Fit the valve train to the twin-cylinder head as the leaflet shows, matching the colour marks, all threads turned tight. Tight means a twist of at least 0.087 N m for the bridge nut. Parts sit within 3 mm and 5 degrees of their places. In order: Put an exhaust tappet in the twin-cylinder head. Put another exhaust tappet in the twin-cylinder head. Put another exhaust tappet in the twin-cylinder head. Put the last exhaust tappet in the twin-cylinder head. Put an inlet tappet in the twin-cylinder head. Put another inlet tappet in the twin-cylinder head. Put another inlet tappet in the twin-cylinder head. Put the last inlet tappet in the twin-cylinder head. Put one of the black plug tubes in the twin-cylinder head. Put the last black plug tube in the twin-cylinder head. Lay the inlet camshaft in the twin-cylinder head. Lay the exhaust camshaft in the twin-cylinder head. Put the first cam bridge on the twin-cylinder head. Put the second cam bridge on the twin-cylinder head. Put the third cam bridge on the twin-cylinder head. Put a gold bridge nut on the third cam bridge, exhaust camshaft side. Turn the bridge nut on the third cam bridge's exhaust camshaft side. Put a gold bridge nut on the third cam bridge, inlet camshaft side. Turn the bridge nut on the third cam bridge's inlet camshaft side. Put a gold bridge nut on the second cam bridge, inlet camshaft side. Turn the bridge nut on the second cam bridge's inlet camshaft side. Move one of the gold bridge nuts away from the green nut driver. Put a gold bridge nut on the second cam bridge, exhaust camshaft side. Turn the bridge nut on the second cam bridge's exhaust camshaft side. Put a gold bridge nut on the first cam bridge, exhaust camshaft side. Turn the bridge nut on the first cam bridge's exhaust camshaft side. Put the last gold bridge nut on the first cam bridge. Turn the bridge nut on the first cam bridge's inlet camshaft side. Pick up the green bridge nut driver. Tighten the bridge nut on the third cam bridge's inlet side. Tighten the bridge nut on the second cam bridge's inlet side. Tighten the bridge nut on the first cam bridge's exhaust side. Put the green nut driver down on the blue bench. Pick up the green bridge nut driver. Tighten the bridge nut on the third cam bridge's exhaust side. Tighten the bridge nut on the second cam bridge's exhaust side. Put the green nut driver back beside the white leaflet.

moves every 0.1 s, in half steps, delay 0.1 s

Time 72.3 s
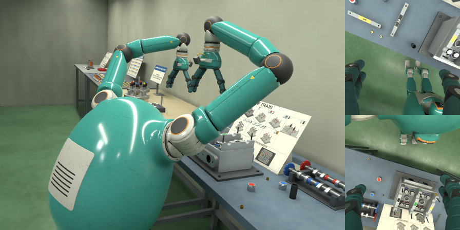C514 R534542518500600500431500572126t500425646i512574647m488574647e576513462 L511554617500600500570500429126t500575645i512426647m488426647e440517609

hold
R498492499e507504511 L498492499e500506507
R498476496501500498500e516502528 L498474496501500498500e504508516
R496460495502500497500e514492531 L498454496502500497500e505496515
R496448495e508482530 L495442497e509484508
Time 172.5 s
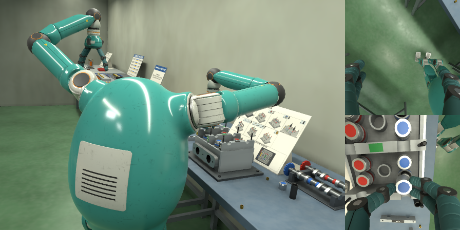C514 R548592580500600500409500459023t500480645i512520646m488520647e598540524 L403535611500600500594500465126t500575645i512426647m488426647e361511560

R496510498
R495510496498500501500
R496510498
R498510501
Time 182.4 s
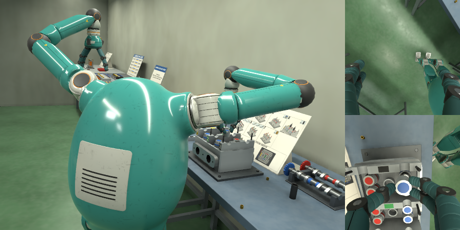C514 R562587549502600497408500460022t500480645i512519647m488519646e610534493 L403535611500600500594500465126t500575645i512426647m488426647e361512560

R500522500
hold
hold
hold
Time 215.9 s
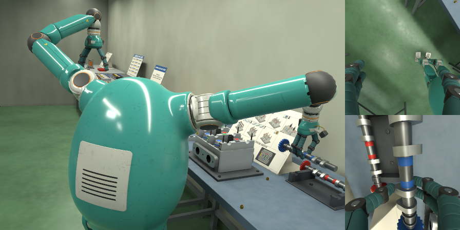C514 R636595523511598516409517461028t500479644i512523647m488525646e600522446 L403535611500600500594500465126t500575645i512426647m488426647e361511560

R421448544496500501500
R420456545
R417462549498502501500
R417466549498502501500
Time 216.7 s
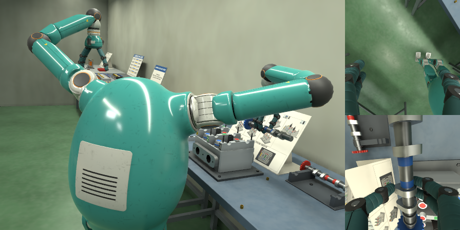C514 R601579544512598513409516462028t500479644i512523647m488525646e607526462 L403535611500600500594500465126t500575645i512426647m488426647e361511560

R414482552497500499500
R414484552497500499500
R415486549
R413492550498500501500
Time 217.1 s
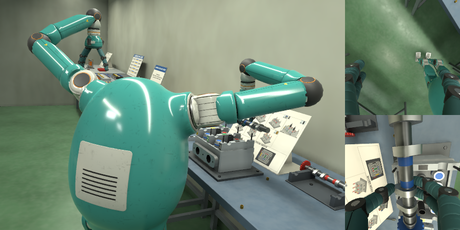C514 R582576555512599511409515461028t500479644i512523647m488525646e610530483 L403535611500600500594500465126t500575645i512426647m488426647e361512560

R413498550e481506603
R414504552497500502500e472504601
R419512548t500525489i500473488e468508592
R436528537e473514570
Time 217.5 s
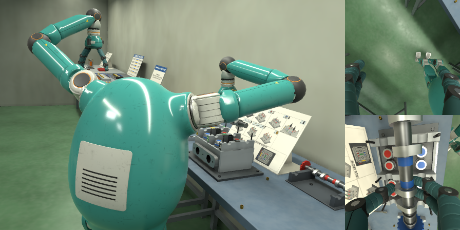C514 R563577566512599509409514461028t500479644i512523647m488525646e606532506 L403535611500600500594500465126t500575645i512426647m488426647e361512560

R459542521500500500500e483520543
R482542510e493520522
R495532503e499516506
R499512498e502506499
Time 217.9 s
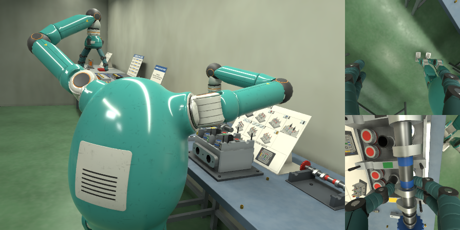C514 R553586572512599509409514462028t500479644i512523647m488525646e602536517 L403535611500600500594500465126t500575645i512426647m488426647e361512560

Re501500497
R499494498
hold
R499496498498500501500
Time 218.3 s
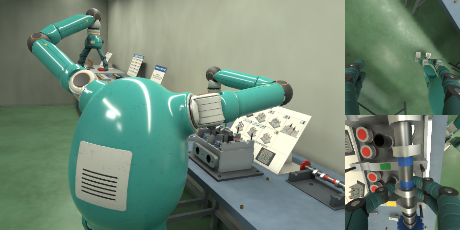C514 R553588572512599509409514462028t500479644i512523647m488525646e602538517 L403535611500600500594500465126t500575645i512426647m488426647e361511560

R501498497499502503500
R501502497
R501504497502502503500
R499504498502502503500
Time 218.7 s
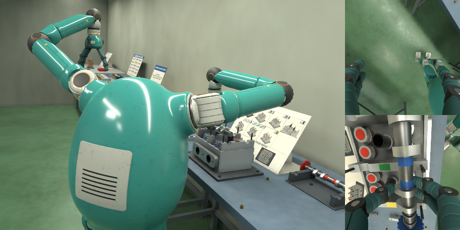C514 R553589572511599509408513462028t500479644i512523647m488525646e602538516 L403535611500600500594500465126t500575645i512426647m488426647e361511560

R499504498
R499504498
R499504498
R499502498
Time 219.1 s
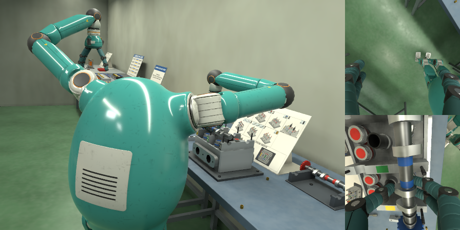C514 R553592572509599510408513463028t500479644i512523647m488525646e603540515 L403535611500600500594500465126t500575645i512426647m488426647e361511560

R499500498
R499498498
R499496496
R499494498
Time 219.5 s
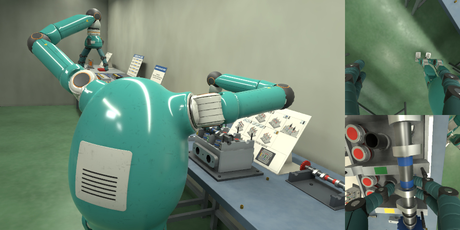C514 R553594572509599510408512463028t500479644i512523647m488525646e603541515 L403535611500600500594500465126t500575645i512426647m488426647e361511560

R500494500i500472487m500481494
R498494501
R497494502
hold
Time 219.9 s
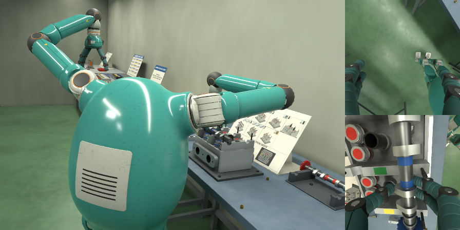C514 R553594572509599510408512463028t500479644i512523647m488525646e603541515 L403535611500600500594500465126t500575645i512426647m488426647e361511560

R500494500
R501496497
R501498497
R499500498501500502500
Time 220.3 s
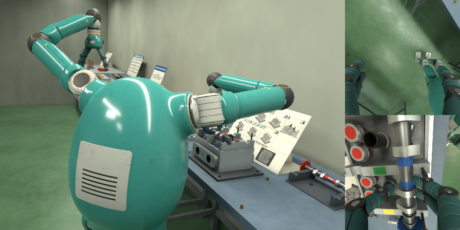C514 R553595572509599510408512463028t500479644i512523647m488525646e603541515 L403535611500600500594500465126t500575645i512426647m488426647e361511560

R499502498504500502500
R499504496505500504500
R501504497504500502500
R499500498503500501500
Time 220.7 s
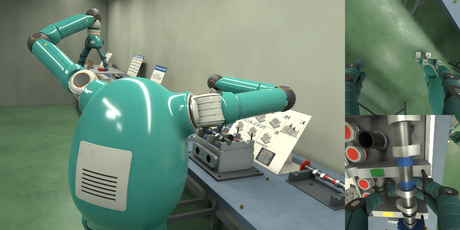C514 R553597572507599513408512464028t500479644i512523647m488525646e604542514 L403535611500600500594500465126t500575645i512426647m488426647e361511560

hold
hold
hold
R500506500501500497500t500519493i500479491m500486496
Rt500507498i500492498m500495499
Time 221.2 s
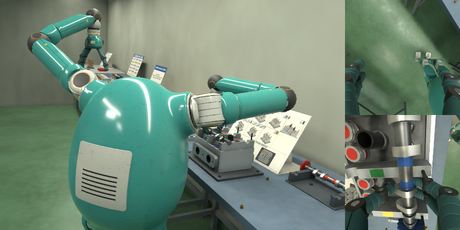C514 R553597571507599514408512464028t500479644i512522647m488525646e604542513 L403535611500600500594500465126t500575645i512426647m488426647e361511560

Rt500499500i500501500m500501500
Rt500498499i500503500m500503500
Rt500498499i500504500m500504500
Rt500497500i500505501m500505501
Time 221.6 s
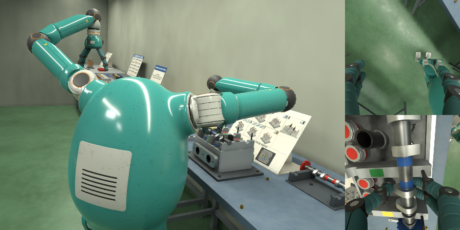C514 R552597572508598515408513464031t500476645i512523647m488525646e604542513 L403535611500600500594500465126t500575645i512426647m488426647e361511560

Rt500494501i500508501m500506501
Ri500508500m500505501
Ri500504500m500502501
Ri500500499m500498500
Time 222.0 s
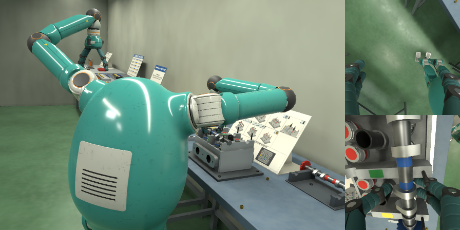C514 R553597572509599515408513464043t500471645i512530647m488532647e604543513 L403535611500600500594500465126t500575645i512426647m488426647e361511560

Ri500499500
hold
Rt500499500i500499500
R499498498
R496498498
R496496498
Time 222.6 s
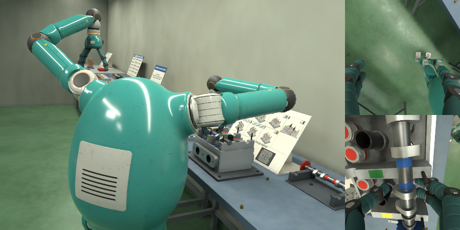C514 R552597571509599515408514464044t500469645i512530647m488530647e604543513 L403535611500600500594500465126t500575645i512426647m488426647e361511560

R497490499
R498472501
R500452500501502502500t500496500i500504500m500504500e498470497
R505428497502512503500
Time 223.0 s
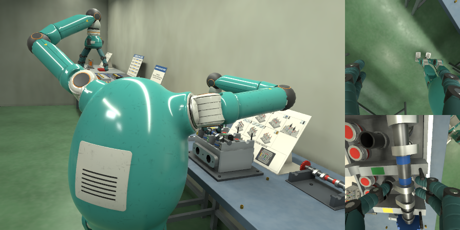C514 R552593571509599515408513464044t500469645i512530647m488530647e604541514 L403535611500600500594500465126t500575645i512426647m488426647e361511560

R514412493502526506500
R536412485501540509500
R556428476501550512500
R575450468502560513500
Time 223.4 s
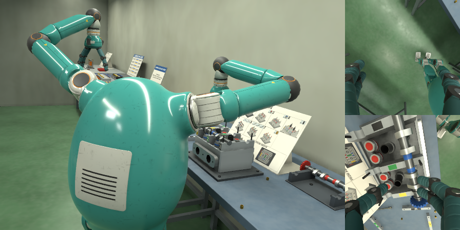C514 R558575569507599514401509486051t500465645i512534647m488534647e605532509 L403535611500600500594500465126t500575645i512426647m488426647e361511560

R587472464501568516500
R593488463499570516500
R593500463499570516500
R593510463499570513500
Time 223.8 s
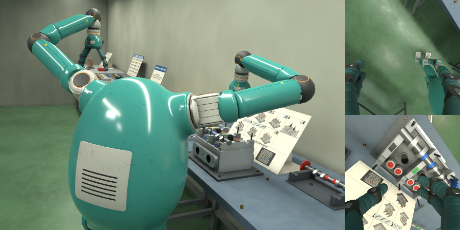C514 R577570561502599512407497537052t500465645i512534647m488534647e609530491 L403535611500600500594500465126t500575645i512426647m488426647e361511560

R592516461499570513500
R590520462497570514500
R590524462495570513500
R592530464493570512500
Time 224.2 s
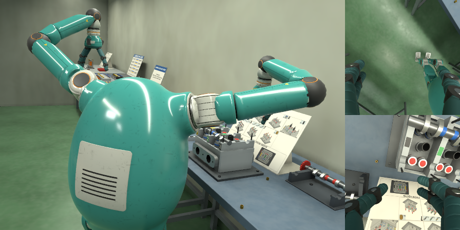C514 R597573553497599511440490579052t500465645i512534647m488534647e610529475 L403535611500600500594500465126t500575645i512426647m488426647e361511560

R590532465495570511500
R587532464495570511500
R588534462493570512500
R587538464492568510500
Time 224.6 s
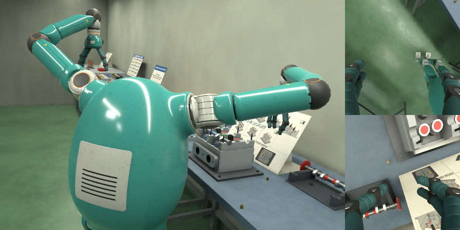C514 R617581545493599508491491599052t500465645i512534647m488534647e609529467 L403535611500600500594500465126t500575645i512426647m488426647e361511560

R586540466492568510500
R584540467491570511500
R584540467490570510500e503510512
R584544467488570508500e507512522
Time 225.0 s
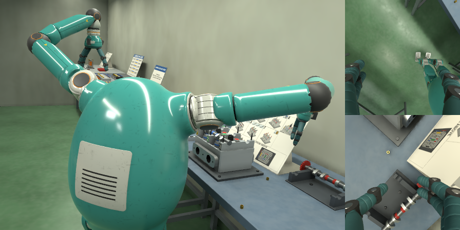C514 R636590537488599506543500590052t500465645i512534647m488534647e609531466 L403535611500600500594500465126t500575645i512426647m488426647e361511560

R584544467488568508500
R582550468488562508500
R581548469490556507500
R570550471491544504500
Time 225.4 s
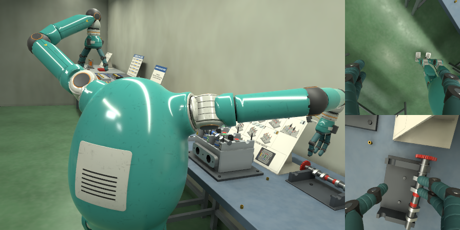C514 R654600530484599505581511558052t500465645i512534647m488534647e611536472 L403535611500600500594500465126t500575645i512426647m488426647e361512560

R557546478494530502500
R534540486496516501500
R514534495
R503520498
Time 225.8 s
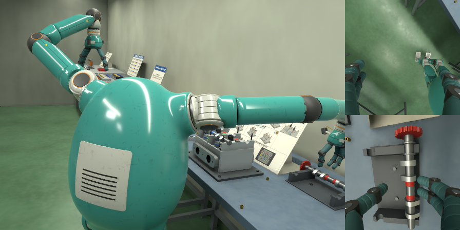C514 R665610526482598504590515540052t500465645i512534647m488534647e612544482 L403535611500600500594500465126t500575645i512426647m488426647e361512560

R500506500
hold
hold
R501508504
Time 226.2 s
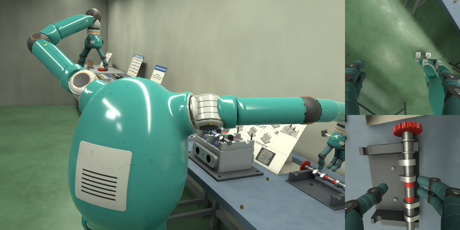C514 R665611526483598504590515540052t500465645i512534647m488534647e612545483 L403535611500600500594500465126t500575645i512426647m488426647e361512560

R500518507502500499500
R500528507
R501532502501500497500
R501532502
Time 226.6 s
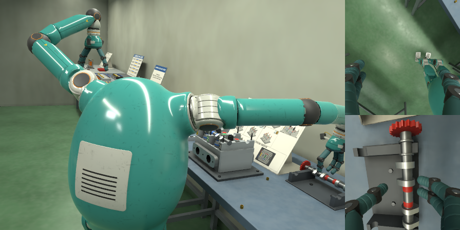C514 R665616527483598504590514540052t500465645i512534647m488534647e612547483 L403535611500600500594500465126t500575645i512426647m488426647e361512560

R500530500501500497500
R500524500
R500518500502500499500
hold
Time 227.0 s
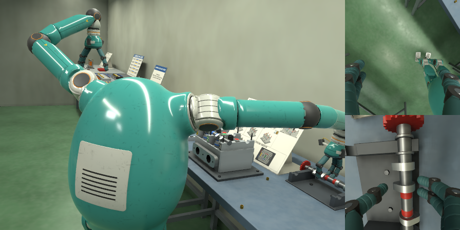C514 R665622527485599504591512540052t500465645i512534647m488534647e613549483 L403535611500600500594500465126t500575645i512426647m488426647e361512560

hold
R500500500
Rt500505500i500495500m500495500
hold
Ri500495500m500495500
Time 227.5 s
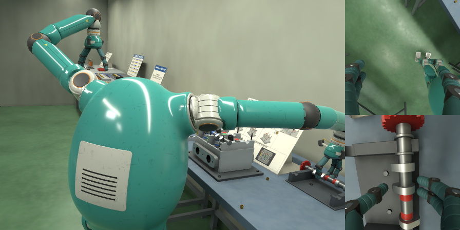C514 R665623527485599505591512541048t500467645i512532647m488532647e613550482 L403535611500600500594500465126t500575645i512426647m488426647e361512560

Rt500504500i500495500m500495500
Rt500504500i500495500m500495500
Rt500504500i500495500m500495500
Rt500504500i500495500m500495500
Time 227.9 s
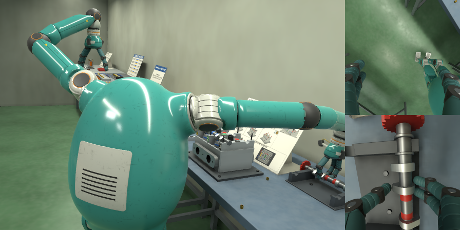C514 R665623527485599505591512541037t500472645i512527647m488526647e613550482 L403535611500600500594500465126t500575645i512426647m488426647e361512560

Rt500504500i500500499m500495500
Rt500504499i500496499m500496499
Rt500515495i500487496m500488496
Rt500521492i500482495m500484494
hold
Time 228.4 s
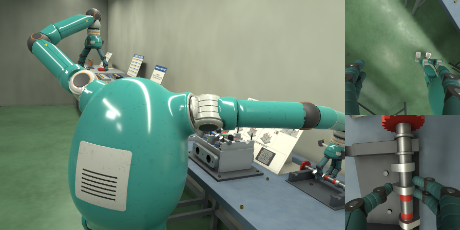C514 R665623527485599505591512541031t500476645i512524646m488523646e613550483 L403535611500600500594500465126t500575645i512426647m488426647e361512560

Ri500484495m500484495
Rt500520493
Rt500521492i500484495m500484495
Rt500520493i500486496m500485496
hold
Rt500521492i500484495m500484495
Rt500522491m500483494
